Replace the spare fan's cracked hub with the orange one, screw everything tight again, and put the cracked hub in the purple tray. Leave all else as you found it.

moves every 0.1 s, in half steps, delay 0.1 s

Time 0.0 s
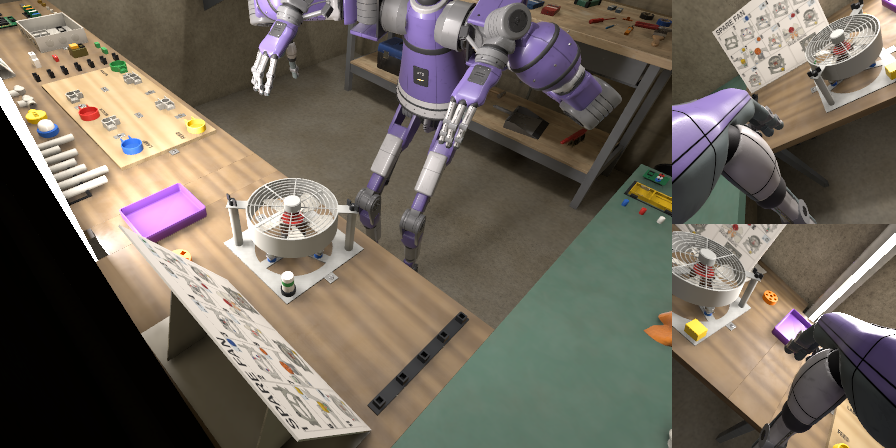C544 R473622503500600500443500418096t515488623i521606624m504606625r487607622e455604585 L573619451500600500558500582096t515512623i521394624m504394625r487393622e651610469

hold
R500492500 L500492500
R500474500e504484500 L500476500e494490500
R500456502498500502500e506466502 L500458502498500502500e492474502
R500444502e508454504 L500446502e490466502
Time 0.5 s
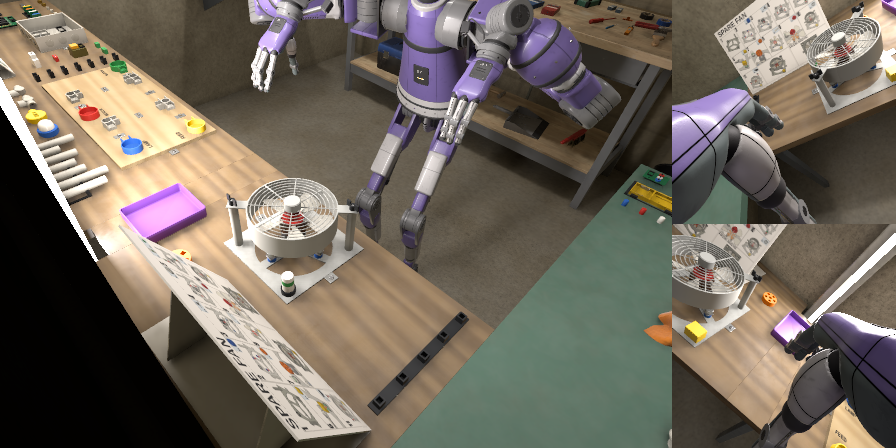C544 R473616503499600499443499418096t515488623i521606624m504606625r487607622e456600585 L573614451499600499558501582096t515512623i521394624m504394625r487393622e650608468

R502448502e508454502 L502448502e488464503
R500454498e508454504 L500454500e490464504
R500472498e510460507 L500470498e498468510
R500494498502500498500e508476510 L498492498502500498500e501480512
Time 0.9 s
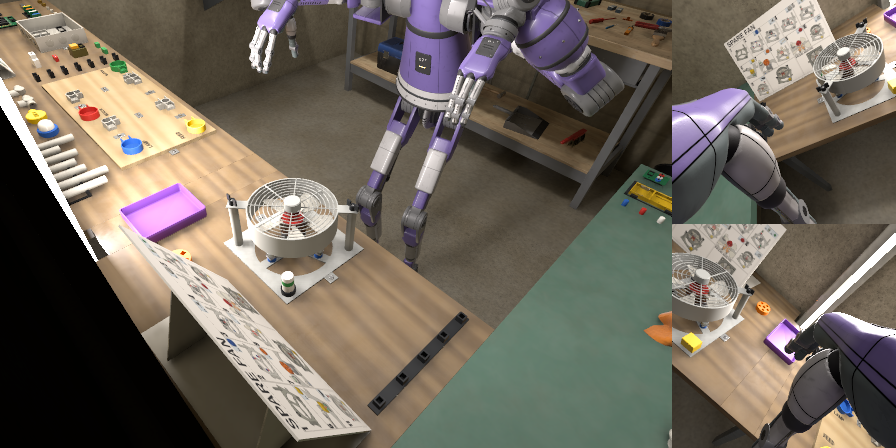C544 R473607503499600499443499418096t515488623i521606624m504606625r487607622e457591585 L573605451499600499557501582096t515512623i521394624m504394625r487393622e649601470

R498506498 Le500494506
R498506500
hold
L502496500
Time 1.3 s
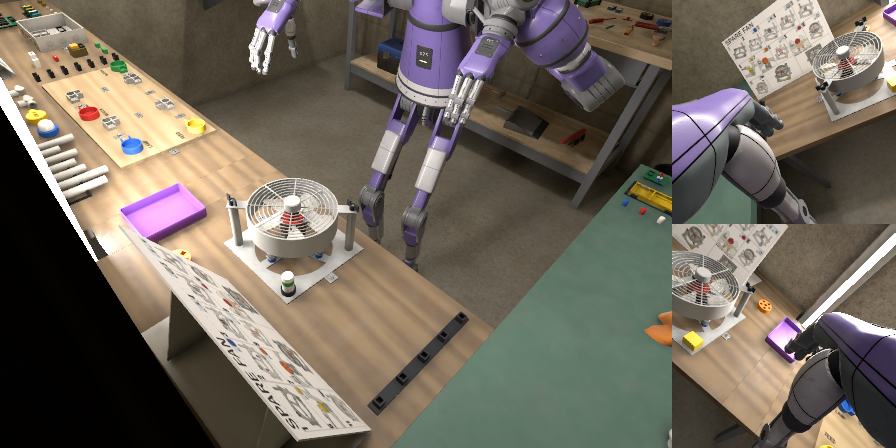C544 R473607503500600500443500418096t515488623i521606624m504606625r487607622e458590586 L573605451500600500558500582096t515512623i521394624m504394625r487393622e649600470

hold
B504502499
B512505496
B523509492
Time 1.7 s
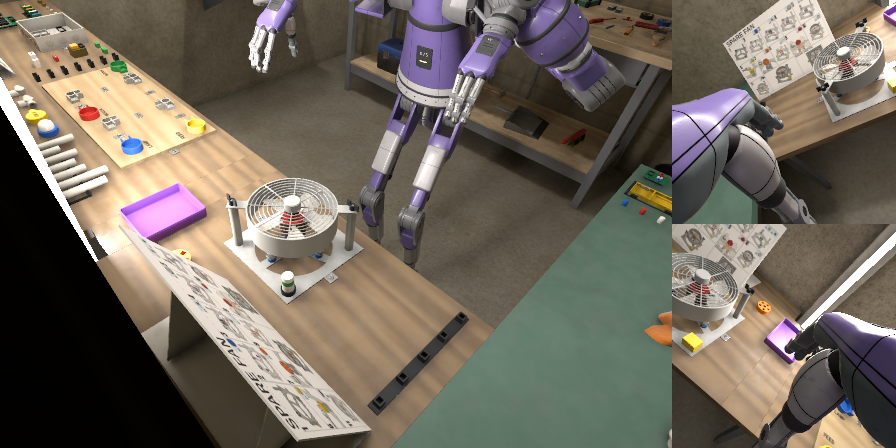C544 R473607503499600500443500418096t515488623i521606624m504606625r487607622e458590586 L573605451500600500558500582096t515512623i521394624m504394625r487393622e649600470

B535513488
B544516484
B551519482
B557521480
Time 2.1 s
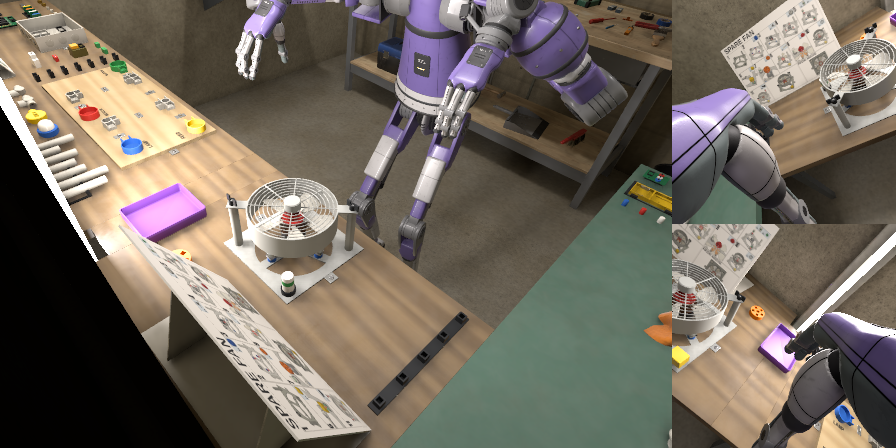C544 R466607491499600500439500420096t515488623i521606624m504606625r487607622e455590577 L564605435500600500561500579096t515512623i521394624m504394625r487393622e642600455

B562522478
B565523477
L496502496 B564523478
B563523478
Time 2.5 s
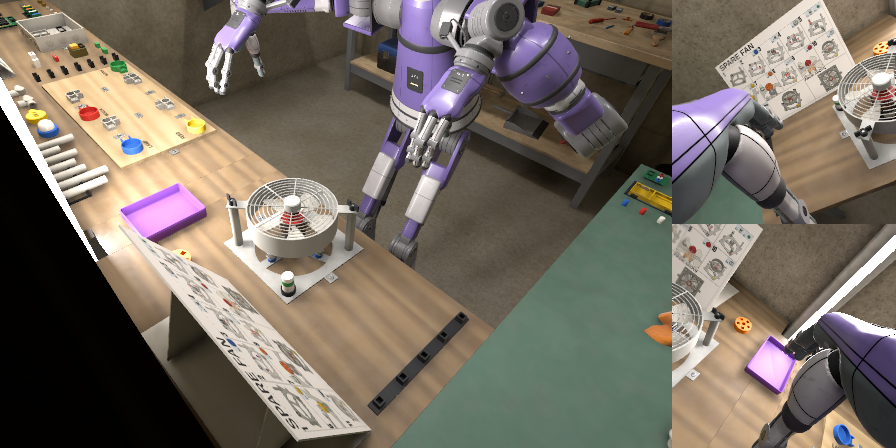C544 R453607472500600500435500424096t515488623i521606624m504606625r487607622e448590559 L547605410500600500566500575096t515512623i521394624m504394625r487393622e626600425

B560522479
B555521480
R500500500 B549518483
B541515486
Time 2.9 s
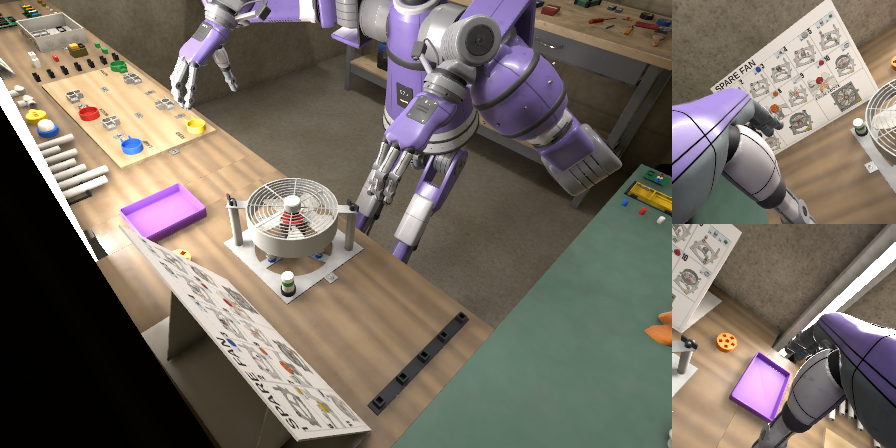C544 R439607455500600500430500428096t515488623i521606624m504606625r487607622e439590541 L530605387500600500570500571096t515512623i521394624m504394625r487393622e610600397

B531511489
B520508492
B510504496
hold
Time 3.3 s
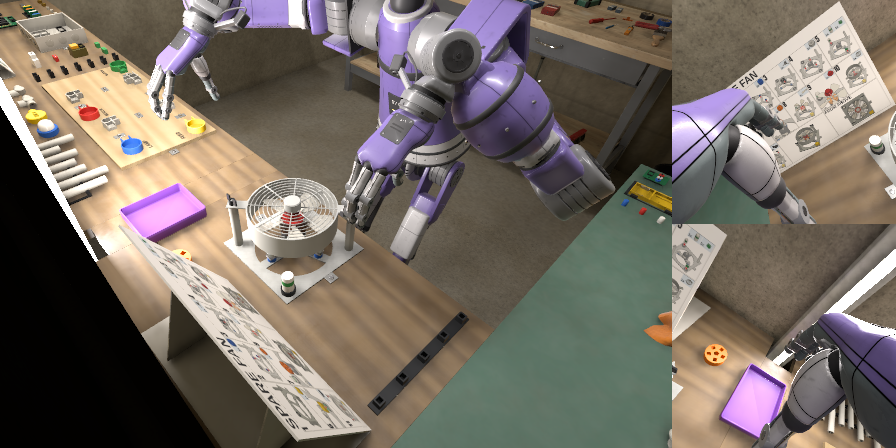C544 R432607446500600500428500431096t515488623i521606624m504606625r487607622e434590531 L520605376500600500572500569096t515512623i521394624m504394625r487393622e599600381

hold
hold
hold
hold
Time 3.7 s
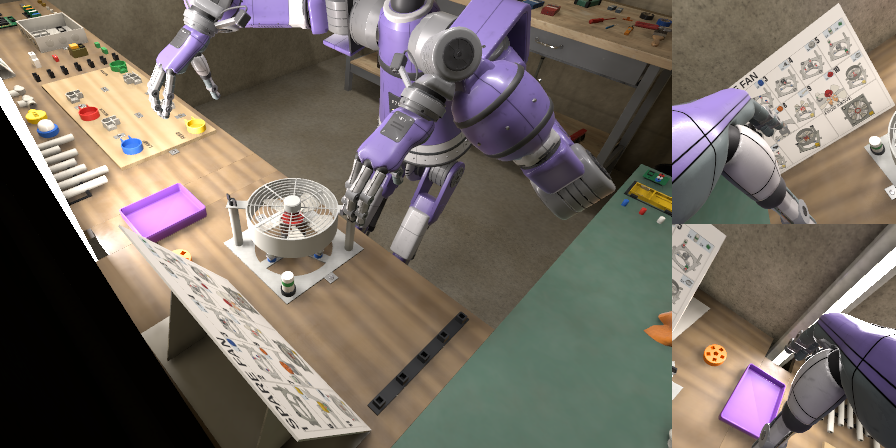C544 R433607447499600500428500431096t515488623i521606624m504606625r487607622e434590531 L521605377500600500572500569096t515512623i521394624m504394625r487393622e599600381

Lt501500500i500499500
Lt524485503i501491496m500495499r500499500
Lt552455494i502480490m500483497r499490497
Lt559426475i505465476m500470490r498479491
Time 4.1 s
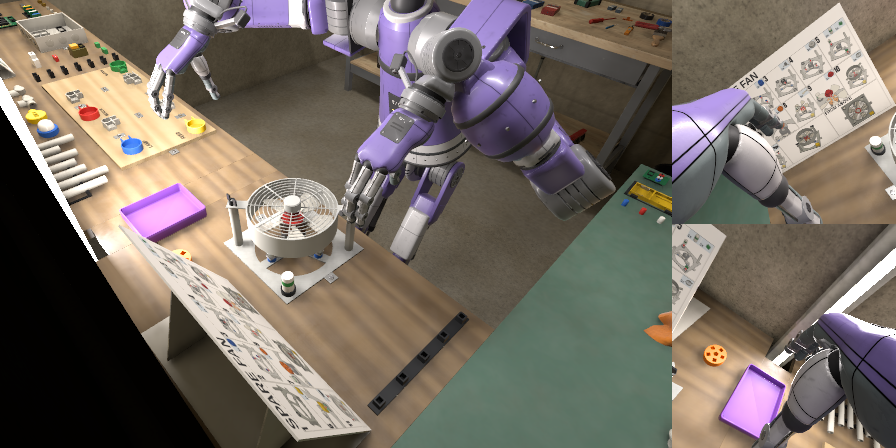C544 R433607447500600500428500431096t515488623i521606624m504606625r487607622e434590531 L521605376500600500572500569096t528506625i521391623m504391625r487392621e599600381

Lt531410456i505468474m500462481r496475486
Lt495425457i504481483m500475486r496474481
Lm501486489
Lt484483491i500499499m501494494r499494495
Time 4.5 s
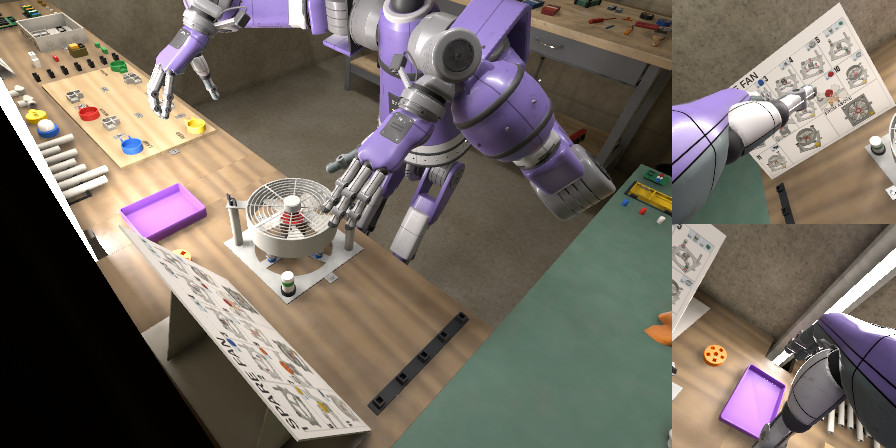C544 R433607447500600500428500431096t515488623i521606624m504606625r487607622e434590531 L521605376500600500572500569039t571409582i527358600m504352608r483362605e599600381

Lt493499501i495515513m500509506r500505504
Lt493514509i490547528m499556520r501536519
Lt486529512i490577526m500597498r505581507
Lt475541506i496576512m502590463r506590472
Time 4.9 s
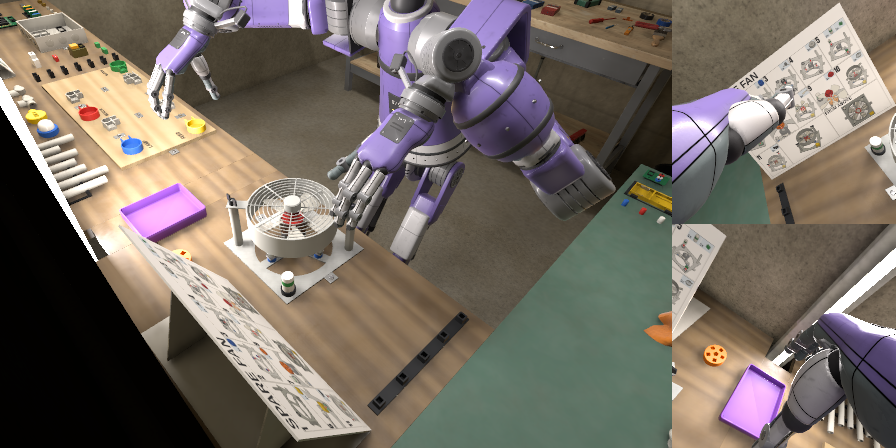C544 R433607447500600500428500431096t515488623i521606624m504606625r487607622e434590531 L521605376500600500572500569008t556407584i519386620m504383623r483380615e599600381

Lt470541495i500550500m503551454r505563448
Lt476530492
Lt487514495i500505499m500503492
Lt495504497m500501494r501500494
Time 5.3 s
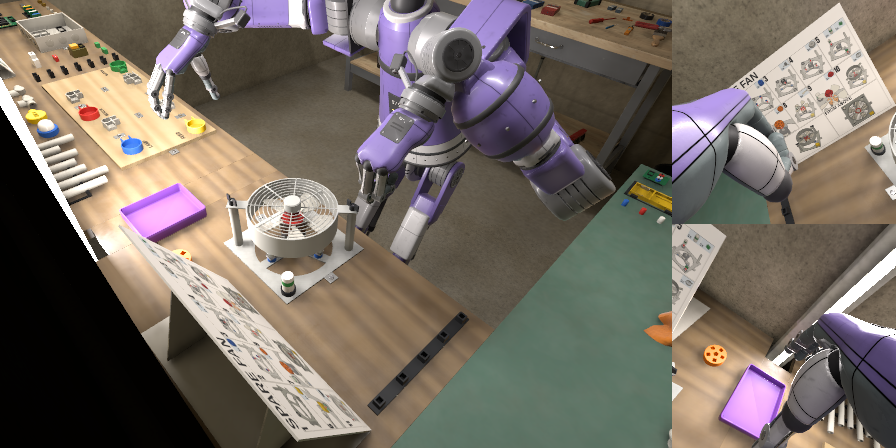C544 R433607447500600500428500431096t515488623i521606624m504606625r487607622e434590531 L521605376500600500572500569000t525452582i517448626m506456580r489460570e599600381

Rt502501500i500501500 Lt498502499i500503499
Rt524515503i501509496m500505499r500501500
Rt552545494i502520490m500517497r499510496 Lt498502499i500503499
Rt558574475i505535475m500530490r498521491
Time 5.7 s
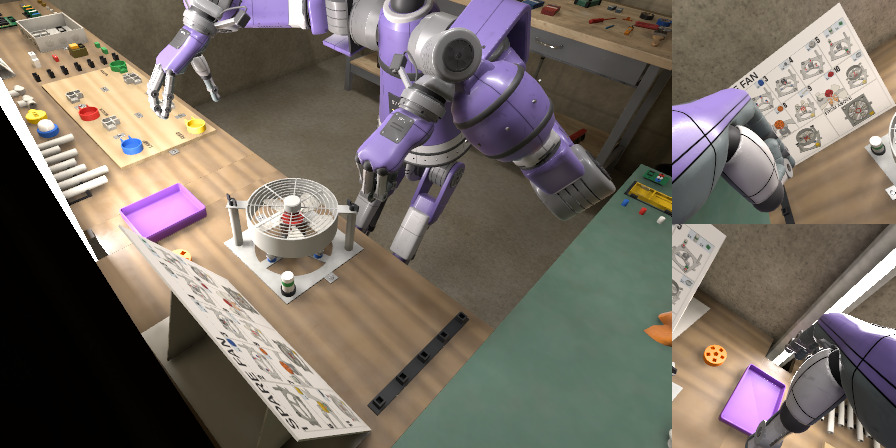C544 R433607447500600500428500431096t528495625i521609623m504609625r487607622e434590531 L521605376500600500572500569000t522455581i517451625m506457575r490459566e599600381

Rt530589456i505532474m500537481r496525486 Li500501500
Rt495575457i504519483m501529481r496526482
Rt481545473i502508491m501515488
Ri500502497m500504496r499505496
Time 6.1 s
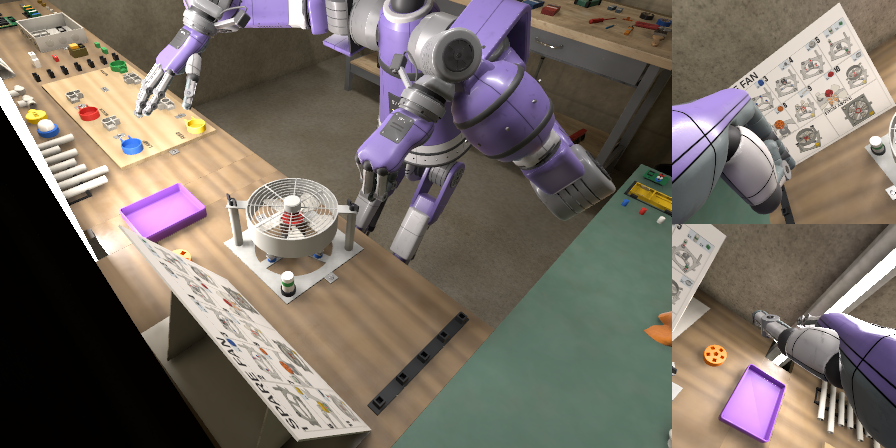C544 R433607447500600500428500431034t567596578i527641601m504651605r483640602e434590531 L521605376500600500572500569000t521456580i517453624m506457575r490459566e599600381

Rt493501502i495487512m499487510r500494505
Rt494486510i490456526m499446521r501465518
Rt486471512i491425524m501405498r505420506
Rt475459506i496425512m502410466r506411471
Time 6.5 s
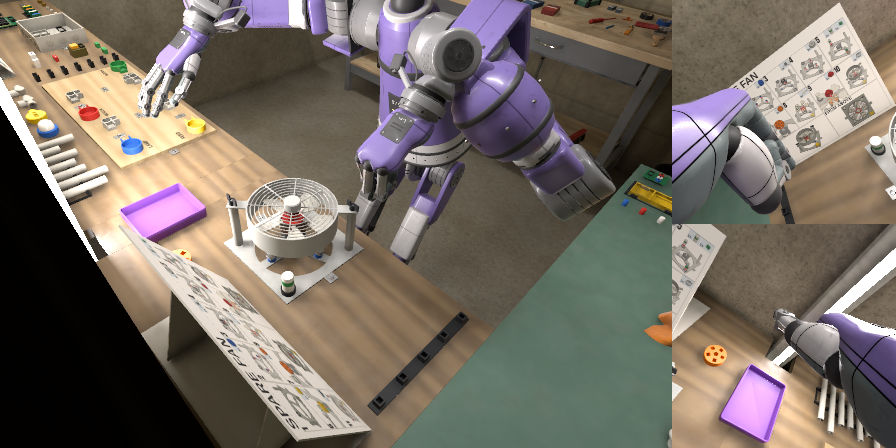C544 R433607447500600500428500431007t556593584i519614621m504617623r483620615e434590531 L521605376500600500572500569000t521456580i517453624m506457575r490459566e599600381

Rt468457495i500454500m502447450r505437448
Rt477470494
Rt488485495i500496499
Rt494496497i500499500r501500494
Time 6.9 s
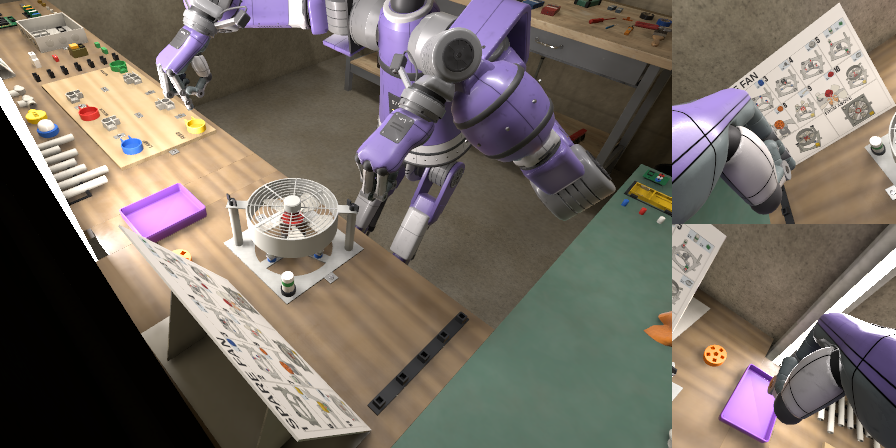C544 R433607447499600500428500431000t525546584i517551625m506543575r489540569e434590531 L521605376500600500572500569000t521456580i517453624m506457575r490459566e599600381

Rt498498499i500498499
R502502498500500498500t498498499i500497499
R508506496500500494500t497499498
R518512493499498488500
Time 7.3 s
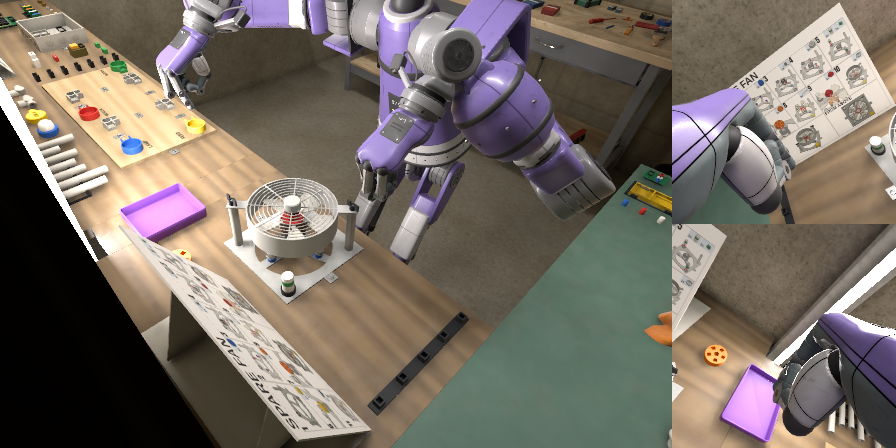C544 R433607446500600500428500431000t523544582i517548625m506543575r490540566e434590531 L521605376500600500572500569000t521456580i517453624m506457575r490459566e599600381

R526518491497498482500t499500498e500500502
R535522488497498476500e500498504
R543526488497500470500e500500502
R551530485496500464500e500504502
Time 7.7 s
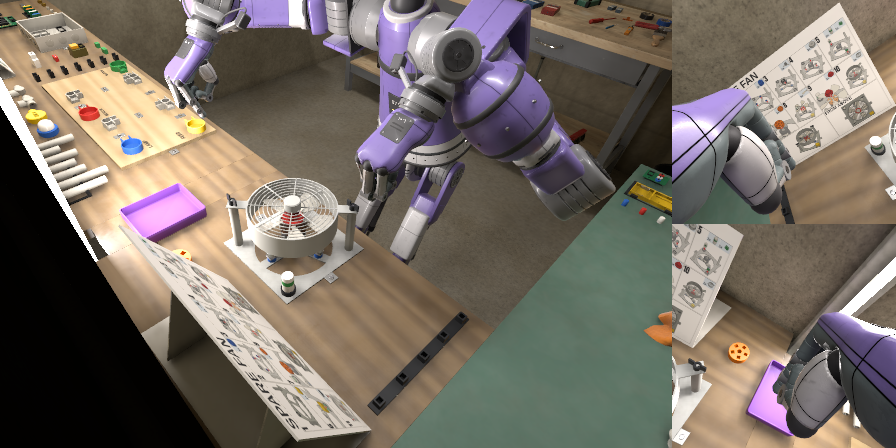C544 R440611444515599498430509430000t521544580i517548624m506543575r490540566e434590531 L521605376500600500572500569000t521456580i517453624m506457575r490459566e599600381

R559530483498502456500e500504500
R567526485498504450500e500504502
R575524484499508442500e500506502
R579520486501512438500e502506498
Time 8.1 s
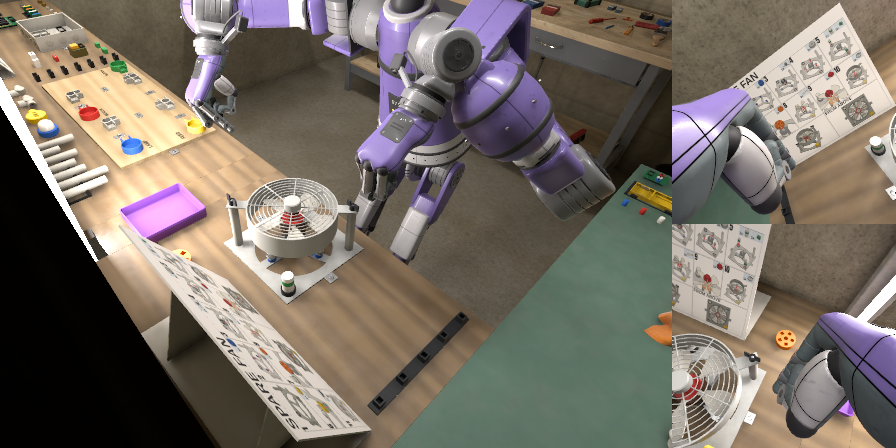C544 R454617441546589496434530431000t521544580i517548624m506543575r490540566e434591531 L521605376500600500572500569000t521456580i517453624m506457575r490459566e599600380

R583510484505516430500e502508498
R581502484508522425500e500506500
R579494482512528417500e500508502
R571482478516532413500e500508504
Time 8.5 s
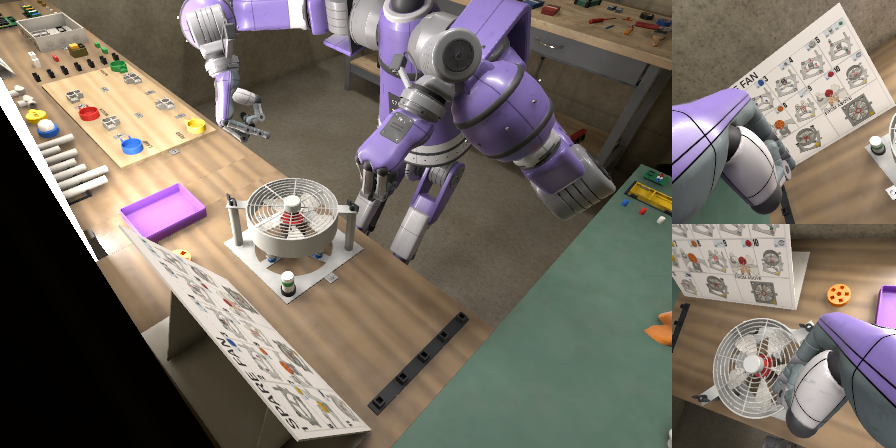C544 R473618437583556490450563441000t521544580i517548624m506543575r490540566e434592530 L521605376500600500572500569000t521456580i517453624m506457575r490459566e599600381

R557472473520536411500e502506502
R540468468526542409500e502508502
R524460461531546404500e502508502
R504458456535546404500e500508500
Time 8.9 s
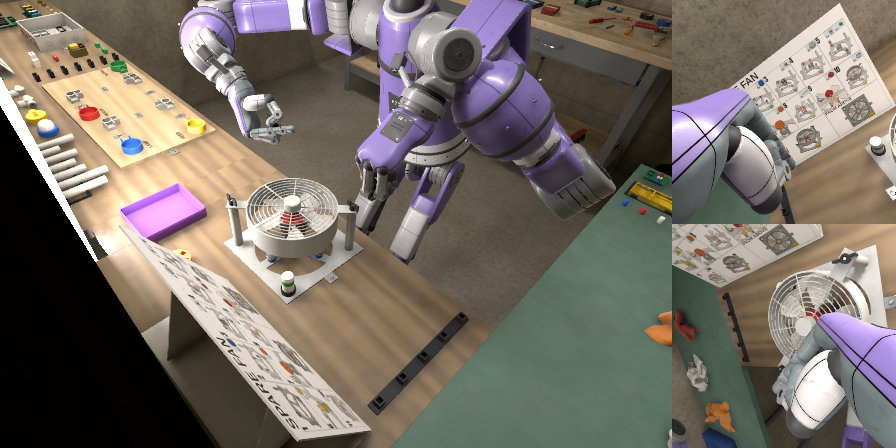C544 R484608429593492464495594466000t521544580i517548624m506543575r490540566e434594530 L521605376500600500572500569000t521456580i517453624m506457575r490459566e599600381

R487454449537548402500e500504498
R471456447537546406500e500502498
R455456446537546406500e500500496
R445462447538544408500e500500494
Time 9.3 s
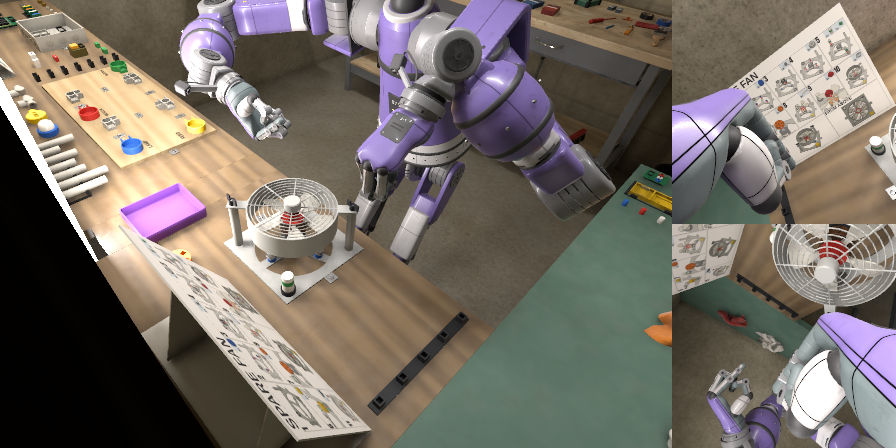C544 R477597416553453429551584483000t521544580i517548624m506543575r490540566e434595530 L521605376500600500572500569000t521456580i517453624m506457575r490459566e599600381

R437468449538540410500e500498492
R436472451538538412500e500494492
R434482455538536410500e500494490
R436492461538534412500e500494490
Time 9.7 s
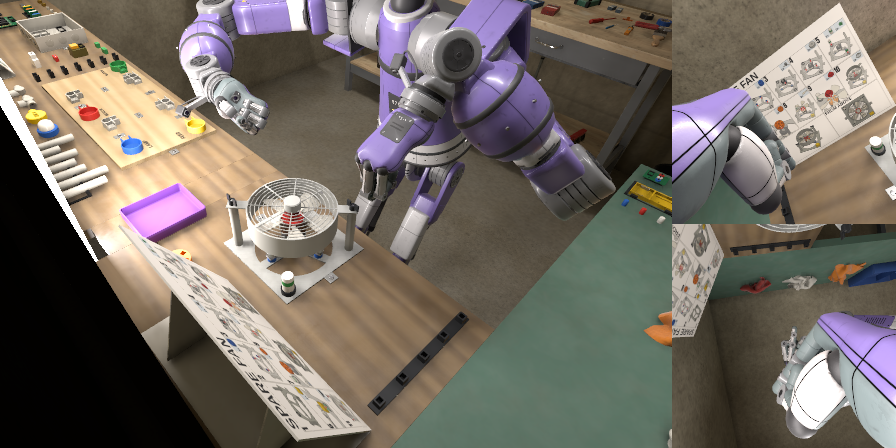C544 R462592405499459409589542480000t521544580i517548624m506543575r490540566e434593528 L521605376500600500572500569000t521456580i517453624m506457575r490459566e599600381

R440506469540530414500e498494492
R451518474542528418500e498494492
R459530480544526418500e500494490
R471534487542522420500e500492492
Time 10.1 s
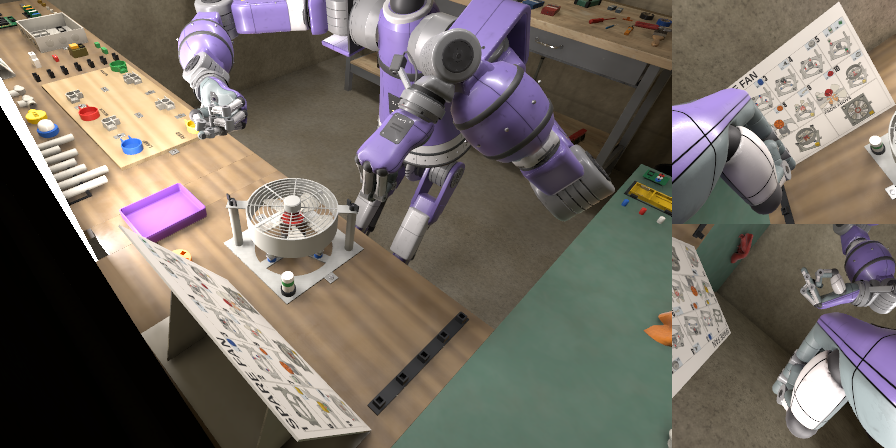C544 R450596400468493406595499468000t521544580i517548624m506543575r490540566e434592526 L521605376500600500572500569000t521456580i517453624m506457575r490459566e599600380

R482544493544520422500
R494550498544516424500
R504546504544514428500e500492492
R513546511545512432500e500494492
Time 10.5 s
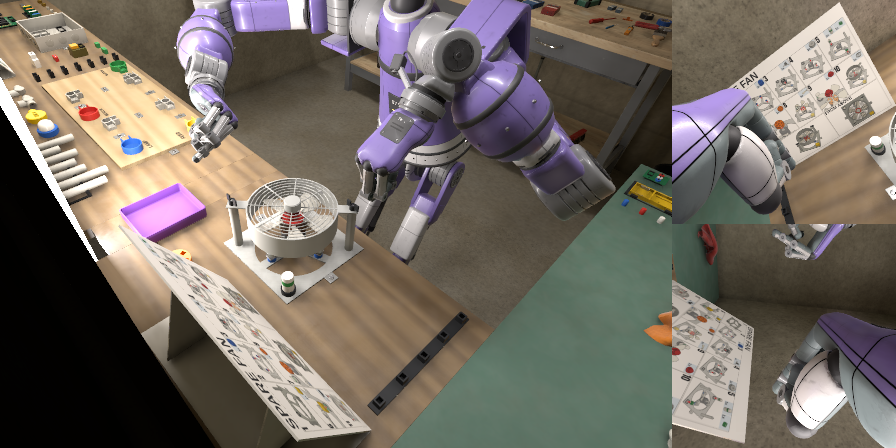C544 R447608399467547418574459447000t521544580i517548624m506543575r490540566e434590524 L521605376500600500572500569000t521456580i517453624m506457575r490459566e599600381

R521546517543510436500e500494494
R519542519541510444500
R517538521540508450500
R513538525538506456500
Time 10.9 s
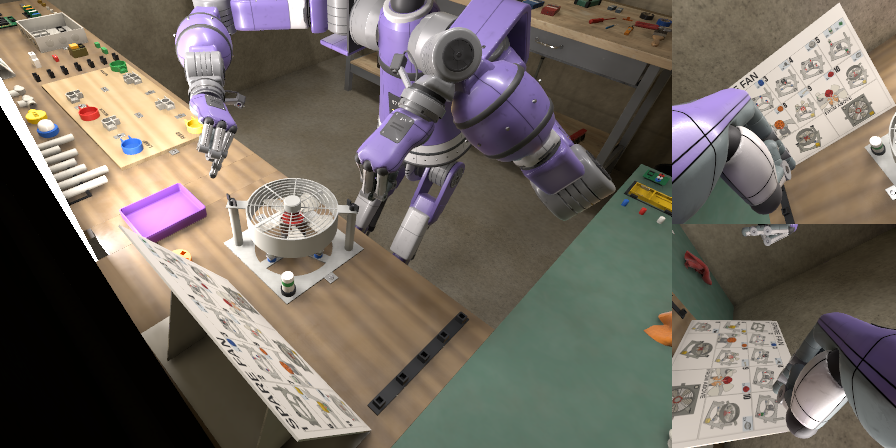C544 R452617404486576437553452430000t521544580i517548624m506543575r490540566e434589523 L521605376500600500572500569000t521456580i517453624m506457575r490459566e599600381

R507534528534504462500e500494500
R501532530530502468500e500492502
R497528530527500475500e500494502
R493526528525500481500e500498504
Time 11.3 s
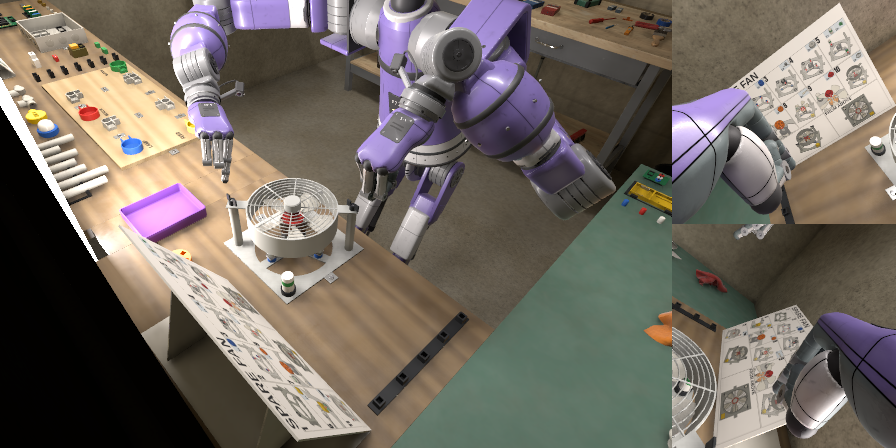C544 R454625410506590456539458418000t521544580i517548624m506543575r490540566e434588523 L521605376500600500572500569000t521456580i517453624m506457575r490459566e599600381

R491518526519500485500e498498504
R491514522515498487500e498498504
R495514520513498489500e500500504
R495504514510498492500e500498502
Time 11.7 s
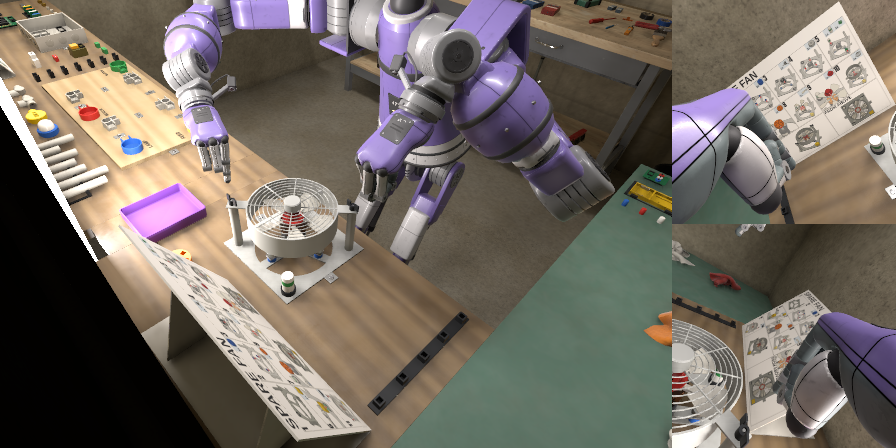C544 R453629417518594470535465413000t521544580i517548624m506543575r490540566e433588524 L521605376500600500572500569000t521456580i517453624m506457575r490459566e599600380

R496506510506498494500e500500502
R498506508504498496500
hold
hold
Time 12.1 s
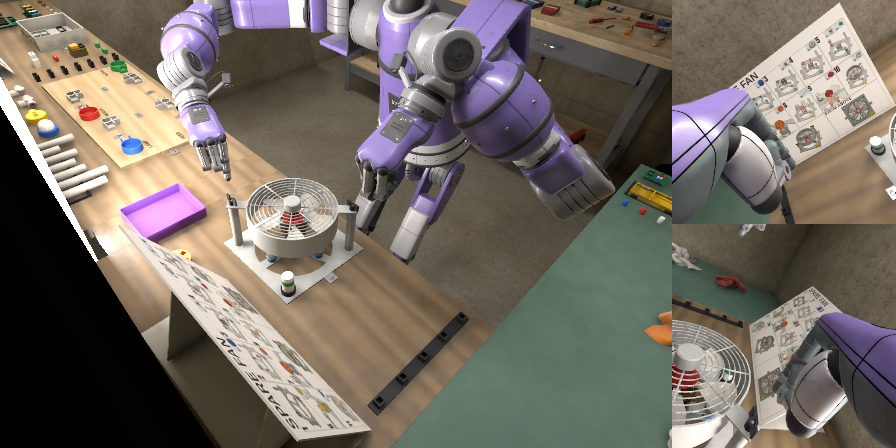C544 R452630418521594473535467412000t521544580i517548624m506543575r490540566e433588525 L521605376500600500572500569000t521456580i517453624m506457575r490459566e599600380

hold
L499506512500514504500
L499512524502530506500
L499514528504536508500
L499514528504538508500
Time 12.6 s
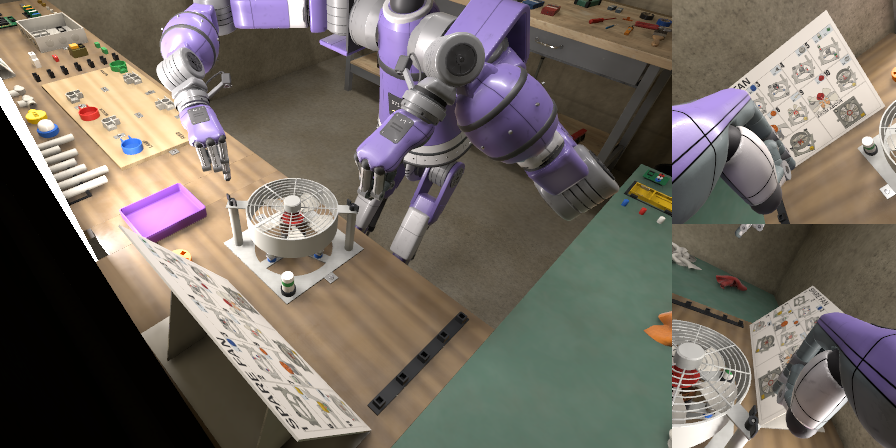C544 R452630418521594473535467412000t521544580i517548624m506543575r490540566e433588525 L520606379498600501579501562000t521456580i517453624m506457575r490459566e602601382

L497516528502536508500
L497516528502536508500
L497514528504536508500
L497514526504536508500
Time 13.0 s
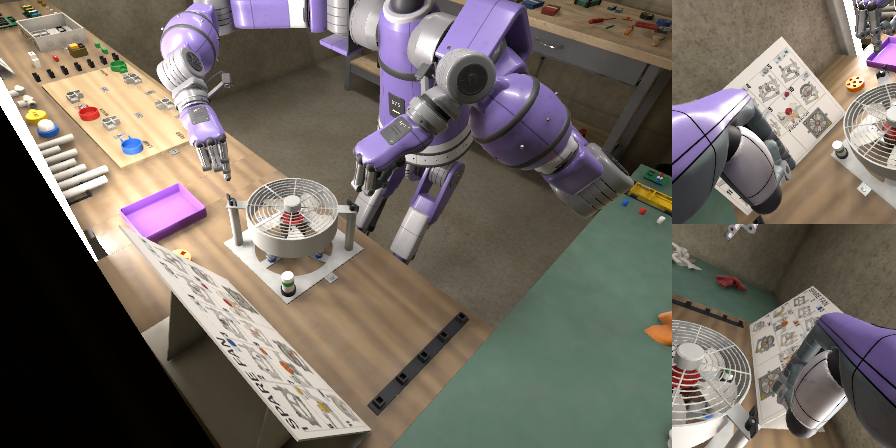C544 R452630418521594473535467412000t521544580i517548624m506543575r490540566e433588525 L520610386492600504593505535000t521456580i517453624m506457575r490459566e611602385

L497514526504536508500
L497516528504538510500
L497516528504538510500
L499516526502536508500
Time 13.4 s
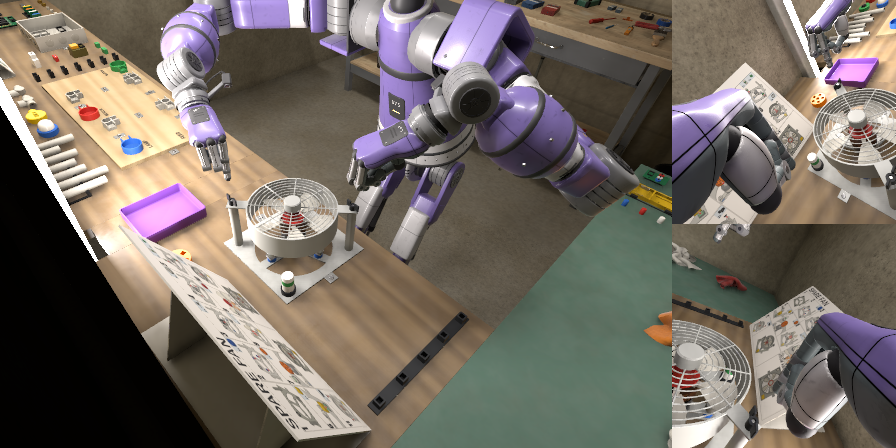C544 R452630418521594473535467412000t521544580i517548624m506543575r490540566e433588525 L519612391489599509599510513000t521456580i517453624m506457575r490459566e613603387

L497514526502536508500
L497514528502536508500
L495516528504538508500
L497516528504536506500
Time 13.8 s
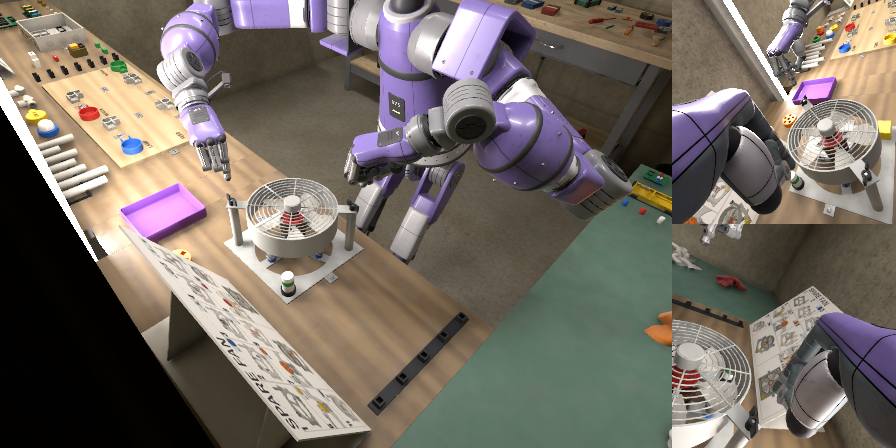C544 R452630418521594473535467412000t521544580i517548624m506543575r490540566e433588525 L519615397486598514598516487000t521456580i517453624m506457575r490459566e613608389

L497516528502536506500
L497514528502536508500
L497514526504536508500
L497516526504536508500
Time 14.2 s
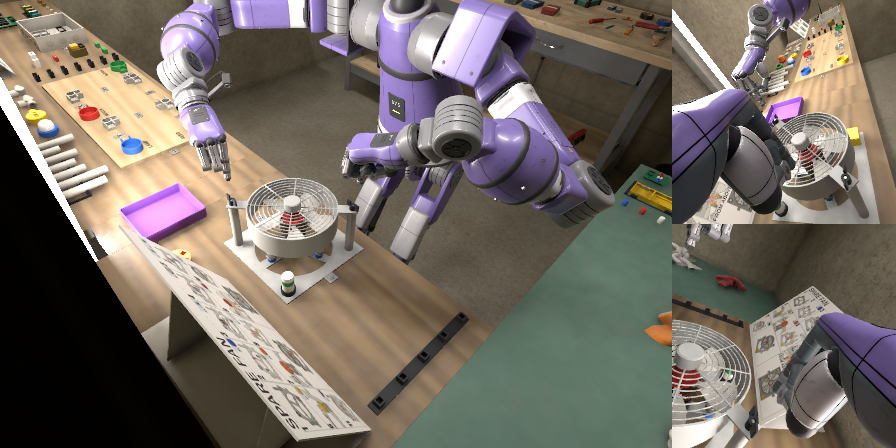C544 R452630418521594473535467412000t521544580i517548624m506543575r490540566e433588525 L518619403485597520590521462000t521456580i517453624m506457575r490459566e609614389

L495516528502538508500
L495516528502538508500
L495514526502536508500
L497518526504536508500
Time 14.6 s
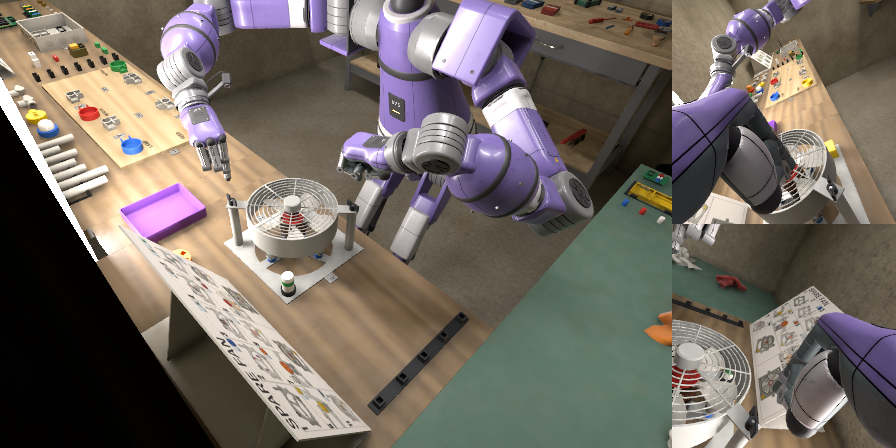C544 R452630418521594473535467412000t521544580i517548624m506543575r490540566e433588525 L517622410486595527573528438000t521456580i517453624m506457575r490459566e601621389

L497520522502536506500
L497526520502534506500
L497548516502522504500
L499566512
